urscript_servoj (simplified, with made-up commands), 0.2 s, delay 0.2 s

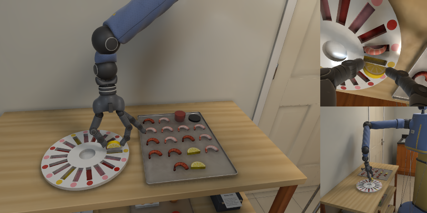R joints 91 26 -125 87 -50 16 -74, 769 -110 59, -16 19 -97, -69 -72 -3, 87, tips 0 -30 176, 15 125 156, -15 35 178. Torso joints 935. Base. Camera 343 381 567, 37 -79 -49, -89 -45 3
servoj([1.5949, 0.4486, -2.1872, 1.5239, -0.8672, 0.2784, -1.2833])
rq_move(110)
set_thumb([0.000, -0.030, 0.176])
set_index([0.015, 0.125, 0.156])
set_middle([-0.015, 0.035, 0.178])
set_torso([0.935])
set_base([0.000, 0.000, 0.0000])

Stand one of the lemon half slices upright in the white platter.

servoj([1.5714, 0.4587, -2.1858, 1.5272, -0.8383, 0.2524, -1.2935])
rq_move(134)
set_thumb([0.000, -0.026, 0.175])
set_middle([-0.015, 0.029, 0.177])
set_base([0.000, 0.000, -0.0002])
